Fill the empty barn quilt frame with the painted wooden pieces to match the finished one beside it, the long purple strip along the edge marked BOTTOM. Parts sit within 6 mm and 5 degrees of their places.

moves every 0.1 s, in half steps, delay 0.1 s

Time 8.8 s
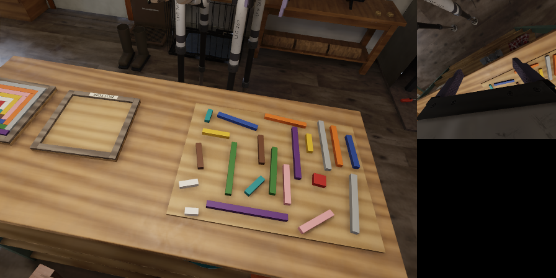C553 R548597460500600500589500455110e467569431

hold
B502502503
B507509510
B514517520
B520526530
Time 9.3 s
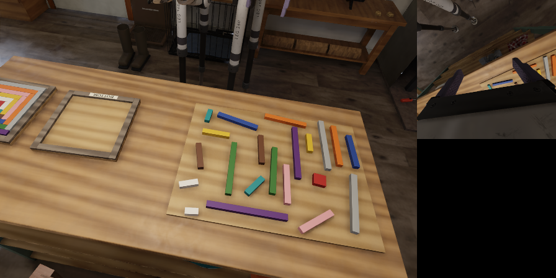C553 R553597457500600500591500458110e473569426

B525533539
B529538544
B531540547
B530541547
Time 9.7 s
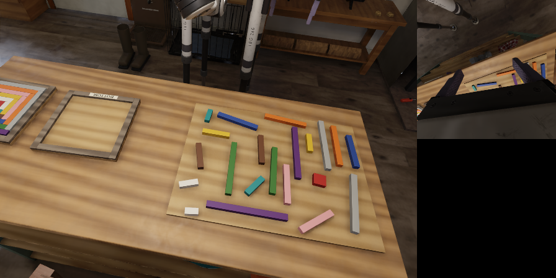C553 R575597445500600500595500469110e499569405

B528539545
B526534540
B522527533
B516520523
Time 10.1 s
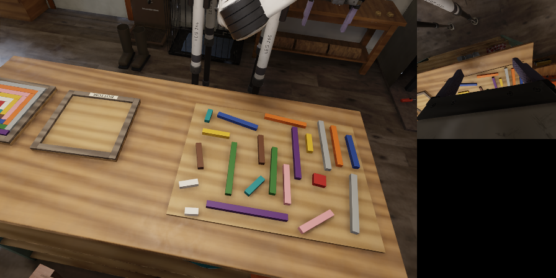C553 R597597437500600500598500481110e526569388

B509511513
hold
hold
hold
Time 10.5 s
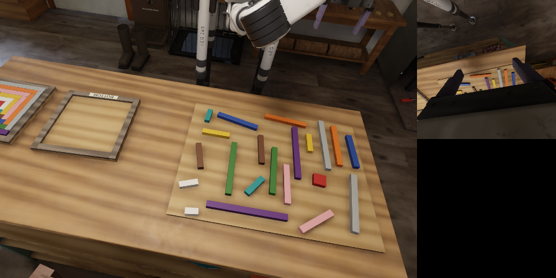C553 R601597435500600500599500483110e532569385

hold
hold
hold
R493504488500504500500
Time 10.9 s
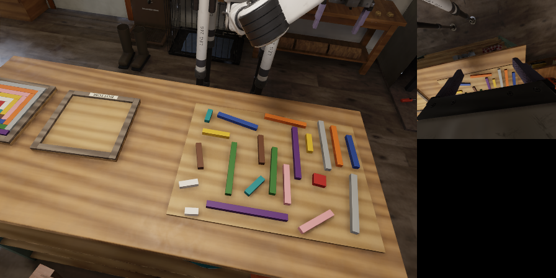C553 R601597436500600500599500483110e531569385

R485510471500510500460
R473520449500518500460
R464526434500524500460e418512502
R455530421500530500500e397504513
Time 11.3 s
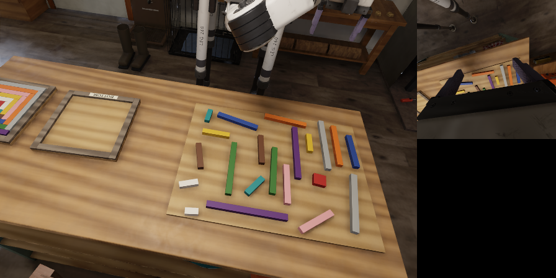C553 R596601426500600500596500472099e521572384

R452532412500532500460e399516514
R450532410500534500460e403512521
R451534408500534500460e407502530
R451534408498534499500e417508529
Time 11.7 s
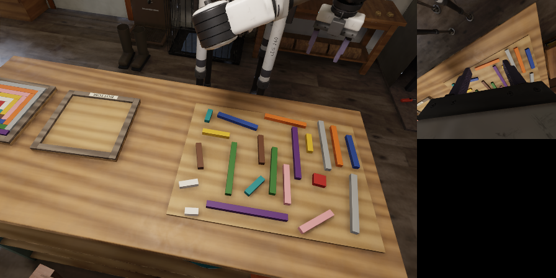C553 R586608407500600501586500449059e500574388

R451534408498532499500e432524523
R451534408500532500500
R451534408500534500500e447508527
R450534410499534502500e452488532
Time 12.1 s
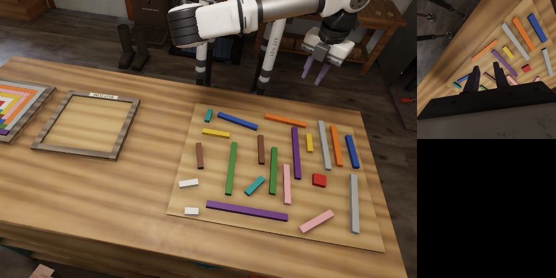C553 R576615388500600501572500430030e487578393

R450532410499534502500e461494527
R453534408500534500500e470510517
R451534406498534499500e476518510
R451534408498532499500
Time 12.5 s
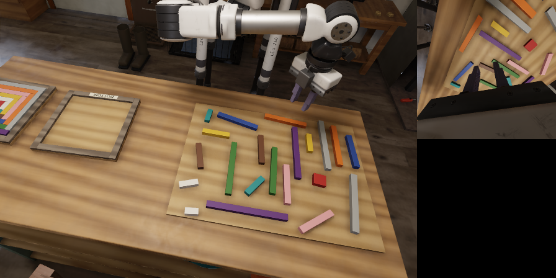C553 R565622368500600501553501415030e480579397

R451534408498532499500
R453534408500534500500
R453534408500534500500
R453534408500534500500
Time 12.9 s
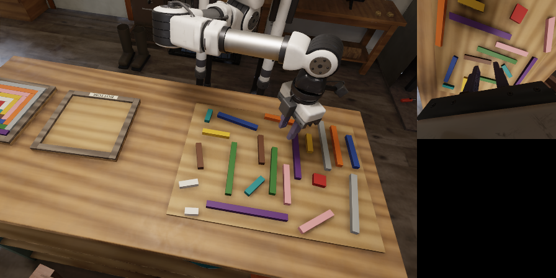C553 R555629349500600501531501405030e478583397

R453536408498534499500
R453538408498532499500
R453538408500532500500
R455542409499534502500
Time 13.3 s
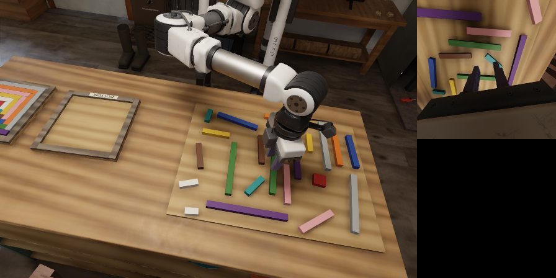C553 R544637330500600501507501400030e481587394

R458546412499534502500
R461548423498530499500
R468546435498524499500
R481542457498514499500
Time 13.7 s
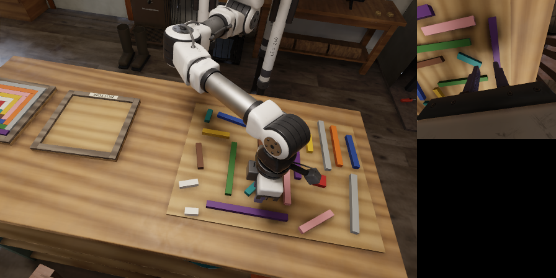C553 R535647313500600501485501401030e486593390

R494532478
R500518492
R501506498500500500500
hold
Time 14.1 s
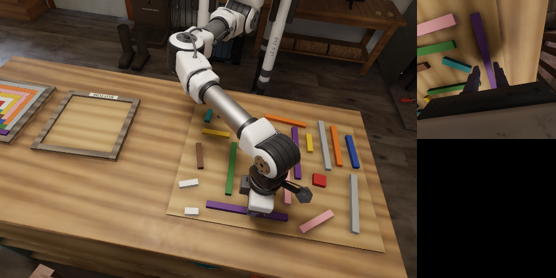C553 R534651310500600500483500401030e488595389

hold
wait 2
R502508499
R505520497500498500500
R505526497
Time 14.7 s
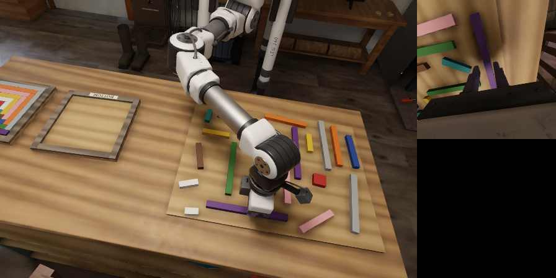C553 R535653310500600500484500401030e488596388

R502524499
R501520498
R500514500
R500508500
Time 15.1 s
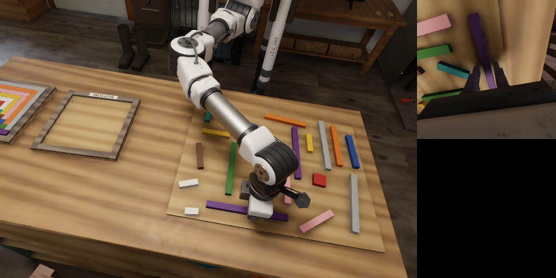C553 R535657310500600500484500401030e488598388

hold
hold
R498500499500500500478
hold
hold
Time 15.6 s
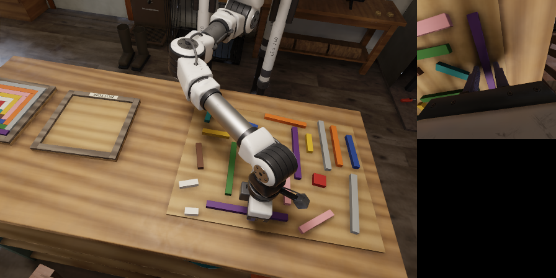C553 R535658310500600500484500401030e488598388

hold
hold
hold
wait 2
R500482500
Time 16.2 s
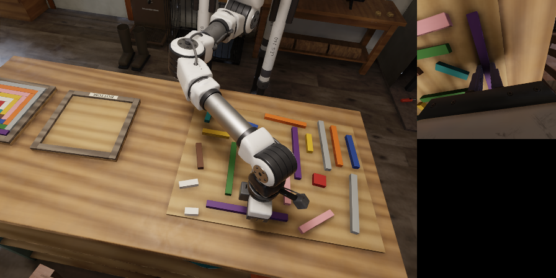C553 R535658310500600500484500401016e488598388

R497464503
R476450520
R451450541500498500500
R428458557
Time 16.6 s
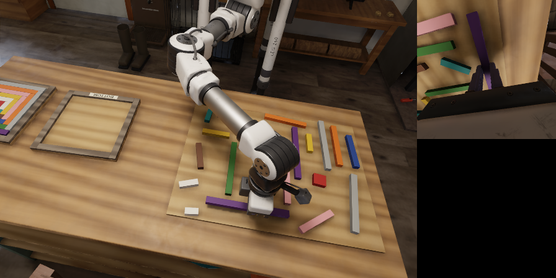C553 R532650313500600500484500401016e483594392

R415472568
R409484573501500498500
R409488573
R409494574501498498500
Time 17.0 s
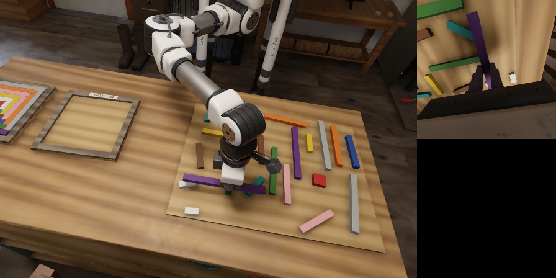C553 R514645326501600499485500401016e465591407

R409496574
R409498574
R409498573
R409498573
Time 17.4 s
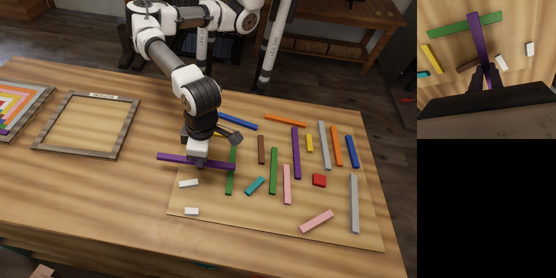C553 R495644342502600500486500401016e452591426

R409498573500498500500
R409498573
R409498573501498498500
R411498575
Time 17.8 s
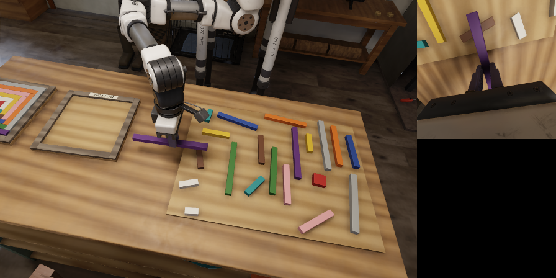C553 R476644357502600499487500401016e444591446

R411498575
R409498573500500500500e488512590
R409498573e492516583
R409500573e496514582
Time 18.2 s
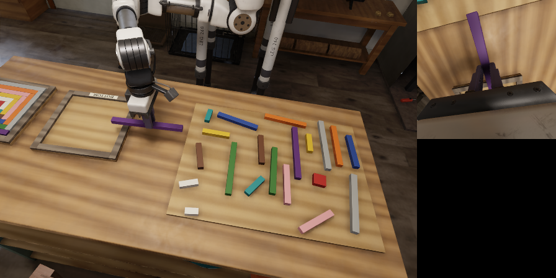C553 R457643372503600499487500401016e441594465

R409498573500498500500e501506579
R409500574
R409500573
R409504573501500498500
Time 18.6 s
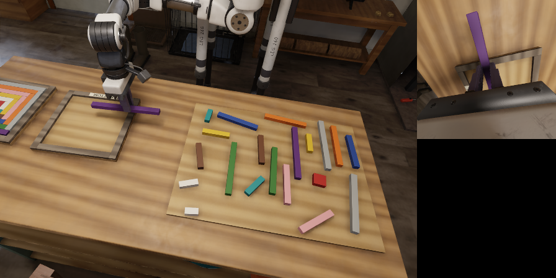C553 R438643388503600499488500401016e442595480

R412506571
R417512566500498500500
R428518557500498500500
R450522540
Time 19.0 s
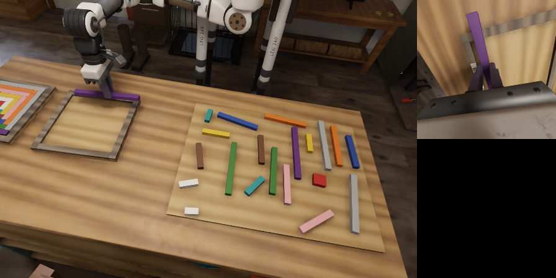C553 R420645402504600499489500401016e444598490

R471524523
R489516509
hold
hold
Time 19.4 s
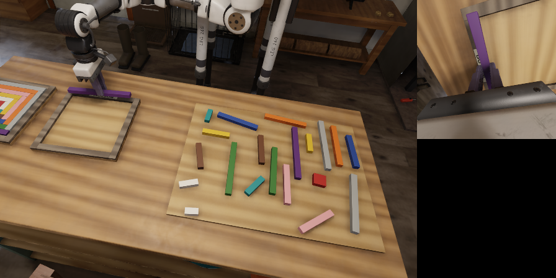C553 R415649406505600500489500401016e444599492

hold
R502506494
R500512492502500501500
R500518492
R500520494
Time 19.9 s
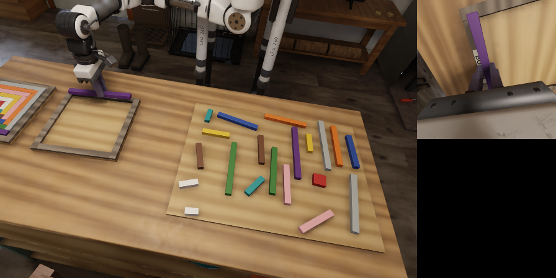C553 R415650405504600500489501401016e444600490

R499518498
R498514501
R496510501
R496508501
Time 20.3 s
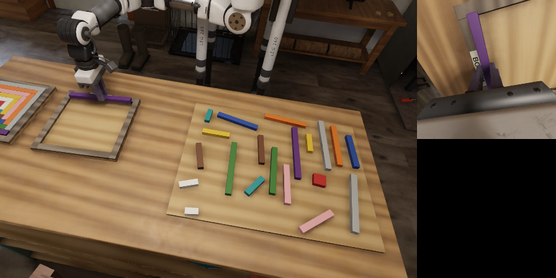C553 R415654405504600500489501401016e444602490

R498508499501500502500
R498510501500500506506
R500508500500500506500
R502506501500500506500
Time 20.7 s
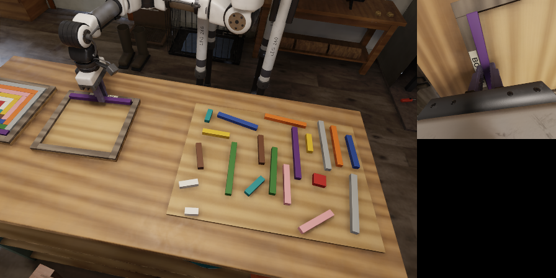C553 R414656405502600501489501401016e444602491

R501504502
R501502502500500500510
R501500502500500500504
R502500501500500500500
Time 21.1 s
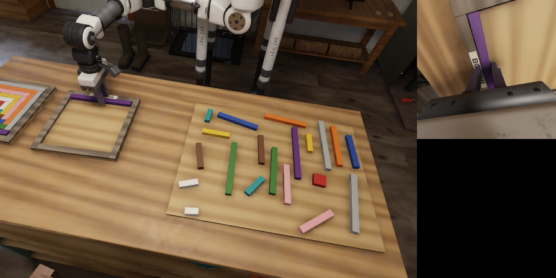C553 R415656405500600501489501401026e444602491

R500500500
hold
hold
hold
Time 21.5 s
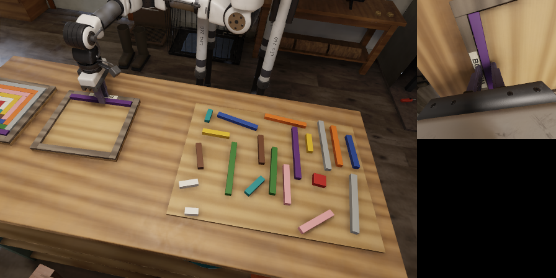C553 R415656405500600501489501401020e444602491

hold
R504484499
R513468497500504500510
R538458490500514500500
R565458481500522500500
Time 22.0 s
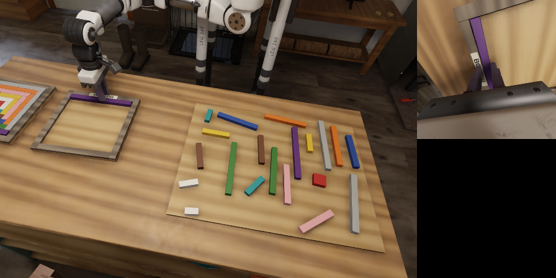C553 R418651405500600501485501401020e444599491

R591466471500528500500
R606476469500532500500
R611486466500532500500
R613492467501532498500
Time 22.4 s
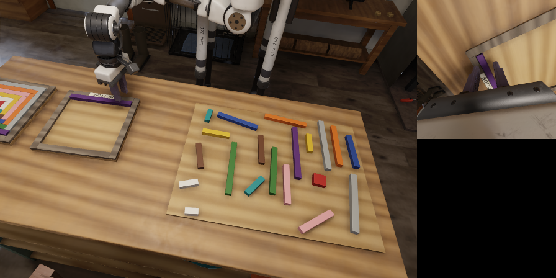C553 R439646398499600501464500407030e444595489

R611498466501534498500
R613498467501534498500
R611500466500534500500e492490452
R611500466500532500500
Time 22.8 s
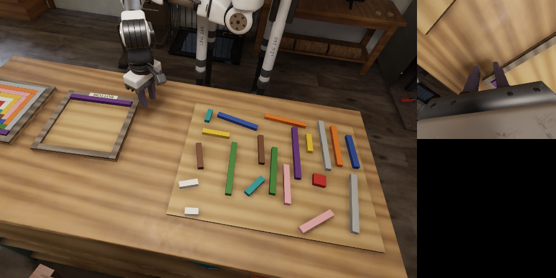C553 R462645392500600501443501418030e442591480

R611500466500532500500
R613500467499534498500
R613500467499534498500
R611500466500534500500
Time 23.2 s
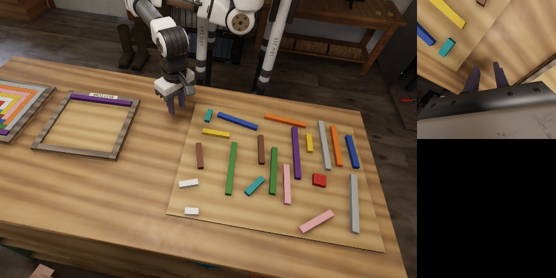C553 R486645385500600500425500433030e442587465

R611500466500532500500
R613502467501532498500
R612502469501534498500
R611500466500534500500e535482396
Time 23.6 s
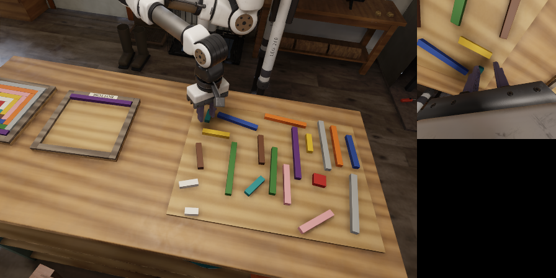C553 R509646378500600501412500453030e447582444

R611500466498534499500
R613500467498532499500
R612500469500532500500
R613500467501534498500
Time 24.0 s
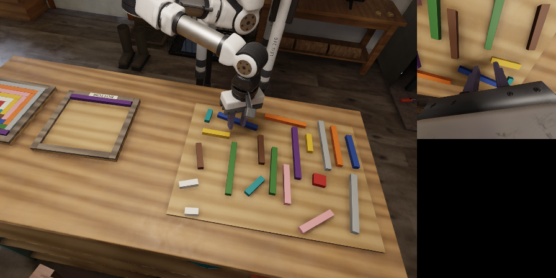C553 R533645371500600500403500475030e458577422

R611502466501534498500
R611504466500532500500
R613506467500532500500
R610510468500532500500e588502423
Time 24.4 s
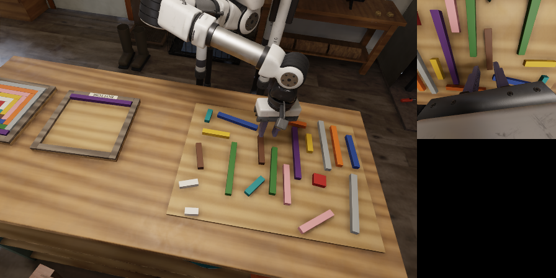C553 R556646364500600500400500498030e475574403

R599518471500530500500
R586524474498526499500
R559528483498516499500
R532528490
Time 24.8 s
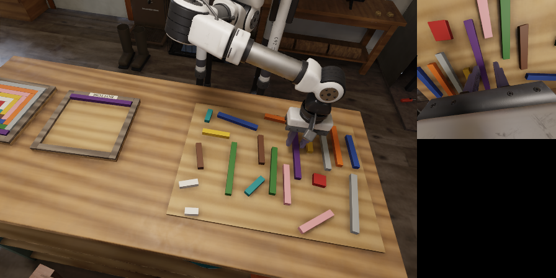C553 R574651359500600500401500516030e491576391

R512518495
hold
hold
hold
hold
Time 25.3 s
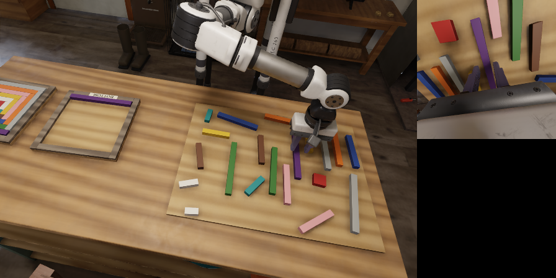C553 R576653358500600500401500516030e492578390

R500506500
R499514502
R499518502
R498518499
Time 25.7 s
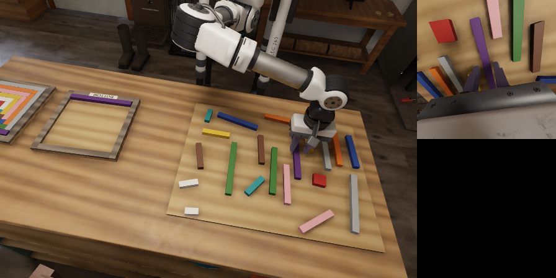C553 R576655358500600500401500516030e492579390

R498514499
R500510500
hold
hold
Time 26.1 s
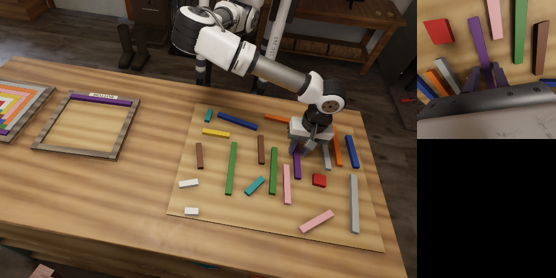C553 R576658358500600500401500516030e492580390

R500500500500498500478
hold
hold
hold
hold
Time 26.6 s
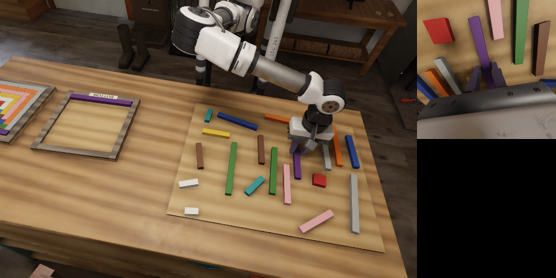C553 R576658358500600500401500515017e492580390

hold
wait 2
R498482499
R494464500
R466452503
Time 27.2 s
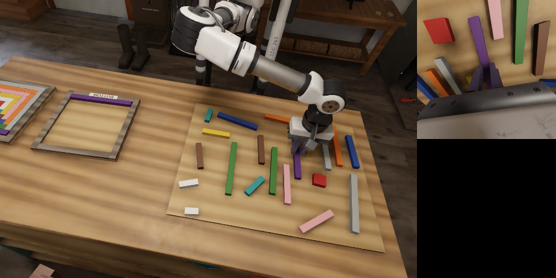C553 R575655358500600500401500515016e492578390

R436452507e443482540
R406462509e416514549
R391474511500500500500e407524559
R385486512
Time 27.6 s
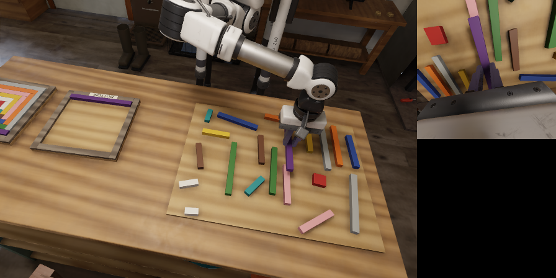C553 R561647360500600500401500515016e476579400

R382490513499498502500
R382494513
R382498513498498499500
R384500514
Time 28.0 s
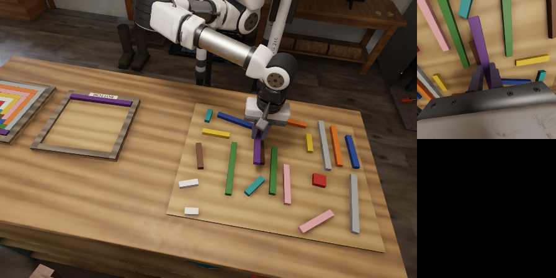C553 R536645362500600499401500514016e460579418

R384500514
R385500512499500502500
R383500511499498502500
R382498513
